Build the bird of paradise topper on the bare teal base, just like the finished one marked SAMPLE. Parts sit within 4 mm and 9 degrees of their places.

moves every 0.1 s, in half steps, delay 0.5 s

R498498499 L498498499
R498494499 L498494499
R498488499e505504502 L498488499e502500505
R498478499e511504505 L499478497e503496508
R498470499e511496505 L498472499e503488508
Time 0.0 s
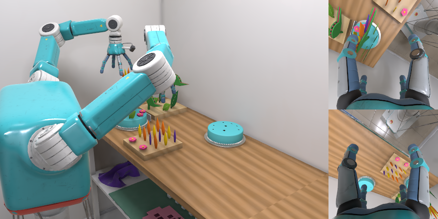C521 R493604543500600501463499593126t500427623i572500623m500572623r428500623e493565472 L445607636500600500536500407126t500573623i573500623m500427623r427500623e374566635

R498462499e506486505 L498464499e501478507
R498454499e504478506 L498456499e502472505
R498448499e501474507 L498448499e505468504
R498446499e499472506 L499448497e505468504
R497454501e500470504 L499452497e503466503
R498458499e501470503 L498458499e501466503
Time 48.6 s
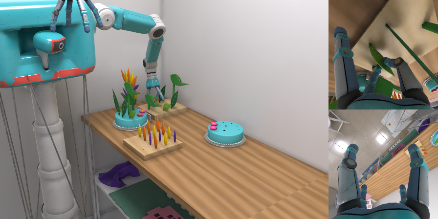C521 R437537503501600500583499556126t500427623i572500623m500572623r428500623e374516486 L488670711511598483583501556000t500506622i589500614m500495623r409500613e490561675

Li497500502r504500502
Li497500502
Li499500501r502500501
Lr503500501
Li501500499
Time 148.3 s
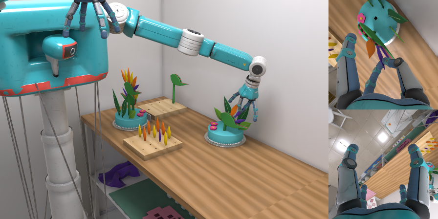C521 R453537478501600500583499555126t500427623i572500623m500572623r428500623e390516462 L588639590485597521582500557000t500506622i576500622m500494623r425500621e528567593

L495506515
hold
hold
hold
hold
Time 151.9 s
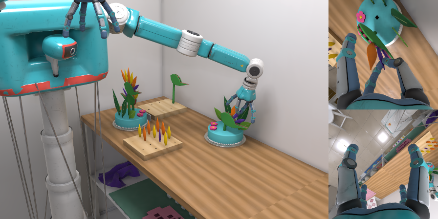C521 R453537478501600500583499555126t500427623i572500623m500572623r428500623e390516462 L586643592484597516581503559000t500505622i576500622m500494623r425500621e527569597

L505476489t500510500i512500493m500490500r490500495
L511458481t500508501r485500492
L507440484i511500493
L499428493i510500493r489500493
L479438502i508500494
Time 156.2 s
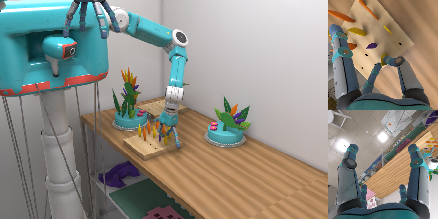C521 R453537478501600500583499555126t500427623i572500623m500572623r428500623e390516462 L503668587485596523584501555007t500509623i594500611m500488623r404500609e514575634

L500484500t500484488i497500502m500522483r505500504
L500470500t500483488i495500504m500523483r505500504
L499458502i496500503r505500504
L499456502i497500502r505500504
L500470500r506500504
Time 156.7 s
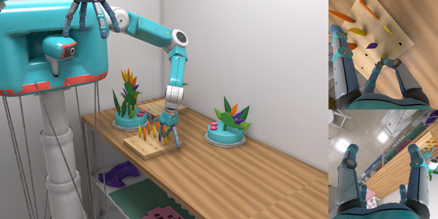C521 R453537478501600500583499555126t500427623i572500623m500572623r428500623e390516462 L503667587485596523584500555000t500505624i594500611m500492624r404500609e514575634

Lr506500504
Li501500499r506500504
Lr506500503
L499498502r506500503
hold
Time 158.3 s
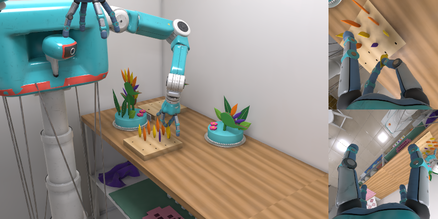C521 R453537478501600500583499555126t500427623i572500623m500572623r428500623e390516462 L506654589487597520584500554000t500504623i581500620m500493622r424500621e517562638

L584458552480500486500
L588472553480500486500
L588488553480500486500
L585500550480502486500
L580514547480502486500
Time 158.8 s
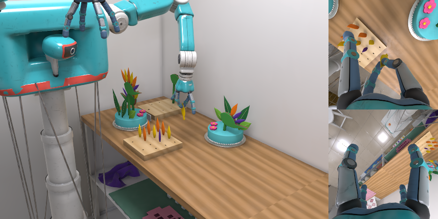C521 R452537479501600500583499555126t500427623i572500623m500572623r428500623e390516462 L523636599495600506584501554000t500504623i581500620m500493622r424500621e516524637

L576522546481502489500
L565526541484502491500
L551524532486502492500
L530516520492500494500
L512504508
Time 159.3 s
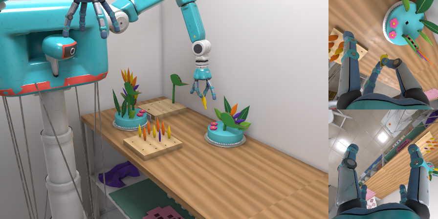C521 R453537479501600500583499555126t500427623i572500623m500572623r428500623e390516462 L547630613507599488584501555000t500504623i581500620m500493622r425500621e514514634

hold
hold
hold
L499498502498500499500
hold
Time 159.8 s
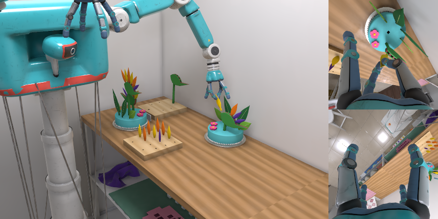C521 R453537479501600500583499555126t500427623i572500623m500572623r428500623e390516461 L563636622514596475584501554000t500504623i581500620m500493622r425500621e516525638

hold
hold
L500500500501502498500
L503504499503502499500
L502508496
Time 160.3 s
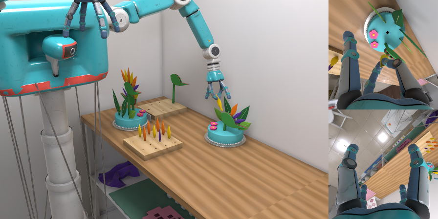C521 R453537478501600500583499555126t500427623i572500623m500572623r428500623e390516462 L564636622515596475584501554000t500504623i581500620m500493622r425500621e516526638

L503510493
L504514491
L506514492
L502510495
hold
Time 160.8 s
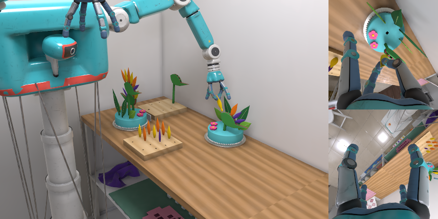C521 R453537478501600500583499555126t500427623i572500623m500572623r428500623e390516462 L564637622515596476585500553000t500504623i581500620m500493622r425500621e516526638

hold
L499496502
hold
hold
hold
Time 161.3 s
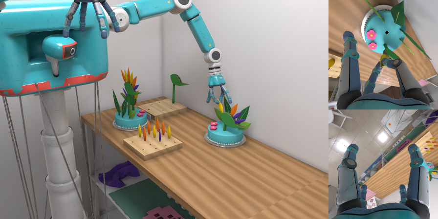C521 R453537478501600500583499555126t500427623i572500623m500572623r428500623e390516462 L565641620515596476585500553000t500504623i581500620m500493622r425500621e517530638

L500498500t500492496i502500499m500513493
L500500500t500500499i501500500m500501500
Lt500501500m500499500
Lt500502499m500497499
L499496502t500503499i499500500m500496499
L498492504t500510500i504500497m500492500r494500497
L493480510t500512500i510500493m500490500r487500493
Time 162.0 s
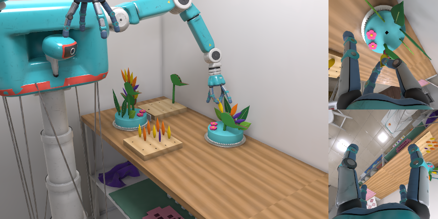C521 R453537478501600500583499555126t500427623i572500623m500572623r428500623e390516462 L565641620515596476585500553000t500504623i581500620m500493623r425500621e517530638

L488464517t500509501i511500492m500493501r487500493
L489448515i511500492r486500491
L494438508r490500493
L497440503i505500496
L499450502r497500497
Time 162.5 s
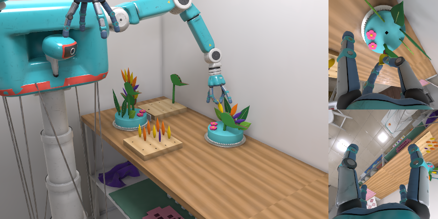C521 R453537478501600500583499555126t500427623i572500623m500572623r428500623e390516462 L565641620515596476585500553008t500510622i581500620m500488622r424500621e517530638

L499470502
Lr499500499
Lr497500497
L500498500r497500497
Lr497500497 B499500500
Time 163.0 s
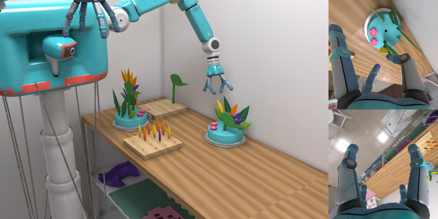C521 R452537478501600500583499555126t500427623i572500623m500572623r428500623e390516462 L563628623516596476584500554024t500519623i595500610m500481623r405500610e514518637

B490500500
B476500500
B467500500
B467500500
B477500500
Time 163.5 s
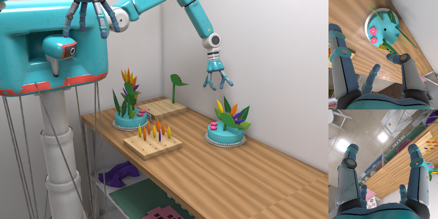C521 R453537479501600500583499555126t500427623i572500623m500572623r428500623e390516462 L563624623515596476584500554024t500519623i596500609m500481623r407500611e513515636

hold
hold
hold
hold
hold
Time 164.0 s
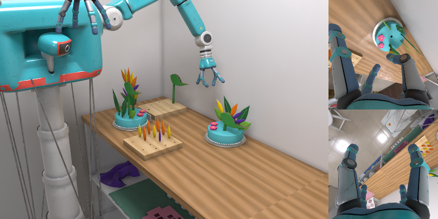C521 R444536492501600500583499555126t500427623i572500623m500572623r428500623e383516472 L555624635516596475584500554024t500519623i596500609m500481623r407500611e506515647

hold
hold
hold
hold
hold
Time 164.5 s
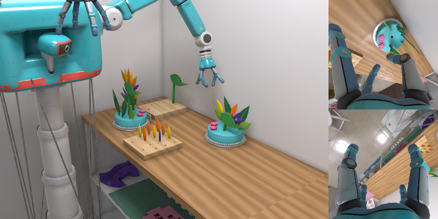C521 R444537491501600500583499555126t500427623i572500623m500572623r428500623e381516474 L555624635515596476584500554024t500519623i596500609m500481623r407500611e505515649

L489502499501514498500
L481508494503532499500
L473514488504546500500
L466516489507554499500
L463516490507558499500
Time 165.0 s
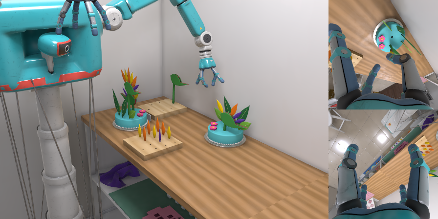C521 R444537491501600500583499555126t500427623i572500623m500572623r428500623e381516474 L555624635515596476584500554024t500519623i596500609m500481623r407500611e505515649

L461516489505558498500
L462516487505558498500
L465516486507558499500
L465516486506558501500
L462516487504558500500
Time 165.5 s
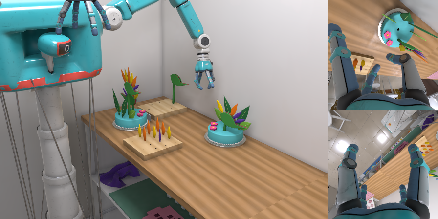C521 R444537491501600500583499555126t500427623i572500623m500572623r428500623e381516474 L549628632507597476598498519024t500519623i596500609m500481623r407500611e505516649

L462518487505558498500
L462518487506560496500
L462516487506560496500
L463516485503558497500
L462518487503558497500
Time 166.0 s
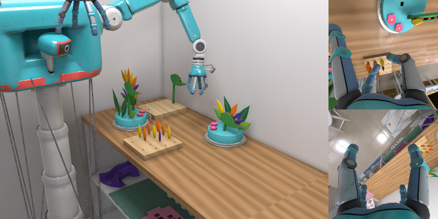C521 R444537491501600500583499555126t500427623i572500623m500572623r428500623e381516474 L539633629495598481594498465024t500519623i596500609m500481623r407500611e506518649

L462518487502560495500
L462518487502560495500
L462516487502560495500
L462516487502560495500
L462518487501560494500
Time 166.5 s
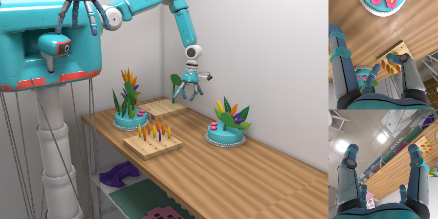C521 R444537491501600500583499555126t500427623i572500623m500572623r428500623e381516474 L528638625490599490561498420024t500519623i596500609m500481623r407500611e507521649

L461518489501560494500
L461518489501562494500
L462518487499562493500
L462518487499560493500
L462516487501560494500
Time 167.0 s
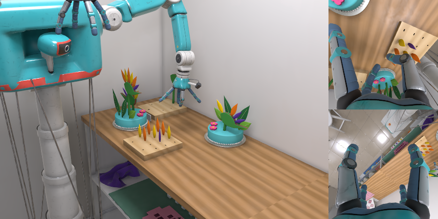C521 R444537491501600500583499555126t500427623i572500623m500572623r428500623e381516474 L518643621491600498508498400024t500519623i596500609m500481623r407500611e508525649

L462516487499560493500
L462518487499560493500
L462522487499558493500
L473532492500542496500
L484538497501522498500
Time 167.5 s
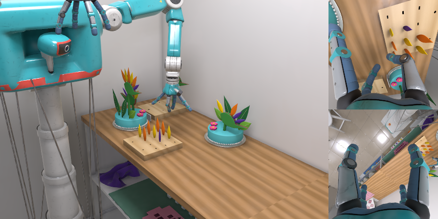C521 R444537491501600500583499555126t500427623i572500623m500572623r428500623e381516474 L508649617496600501453499412024t500519623i596500609m500481623r407500611e509531650

L494526499501510498500
hold
hold
hold
hold
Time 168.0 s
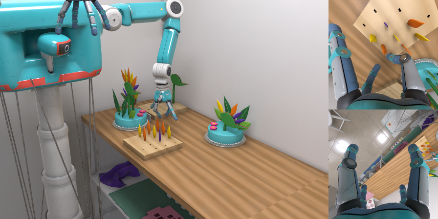C521 R444537491501600500583499555126t500427623i572500623m500572623r428500623e381516474 L499656614502600501417502444024t500519623i596500609m500481623r407500611e509542652

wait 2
L498514499499498502500t500495500m500504500r497500497
L498530499t500494500m500505500
L498532499t500494500m500505500
L501524498t500494500m500506500
L500512500t500494500m500506500
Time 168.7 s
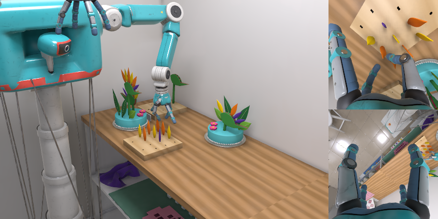C521 R444537491501600500583499555126t500427623i572500623m500572623r428500623e381516474 L499658614503600501416503446024t500519623i596500609m500481623r407500611e509546652

Lt500494500m500506500
Lt500494500m500506500
L500498500t500495499m500506499
Lt500498499m500503499
Lt500493495m500511493r498500498
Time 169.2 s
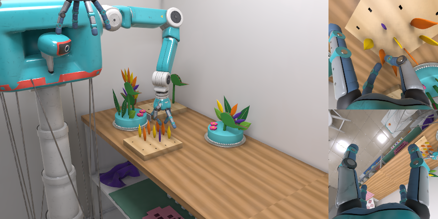C521 R444537491501600500583499555126t500427623i572500623m500572623r428500623e381516474 L499665613502600500416502445012t500512624i596500609m500486623r407500611e509552652

Lt500487491i497500502m500519487r501500500
L499496502t500483488i494500505m500524482r503500502
L499482502i493500506m500523483r504500503
L500468500i495500504r503500502
L500458500i496500503r502500501
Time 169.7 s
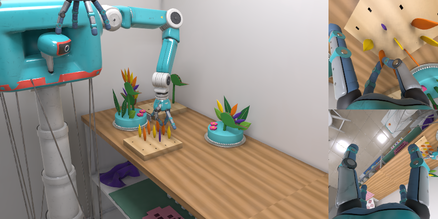C521 R444537491501600500583499555126t500427623i572500623m500572623r428500623e381516474 L499665613502600500416502445001t500506624i596500609m500492624r407500611e509553652

L497458501
L497472501
hold
hold
hold
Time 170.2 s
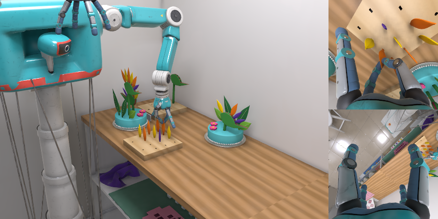C521 R444537491501600500583499555126t500427623i572500623m500572623r428500623e381516474 L499662613502600500416502445000t500504622i588500615m500493623r414500617e509550652

hold
L523486502498500499500
L549474503495500498500
L572466502494500495500
L584460503492500494500
L593456503490500493500
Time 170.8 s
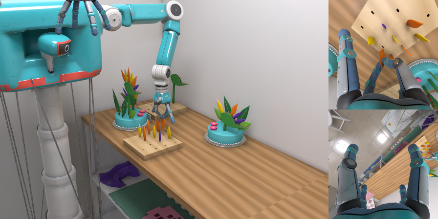C521 R444537491501600500583499555126t500427623i572500623m500572623r428500623e381516474 L499657613502600501416502445000t500504622i586500617m500493623r419500620e509544652

L592456505490500493500
L592456505492500494500
L592456505492500494500
L591456502489500495500
L591456502489500495500
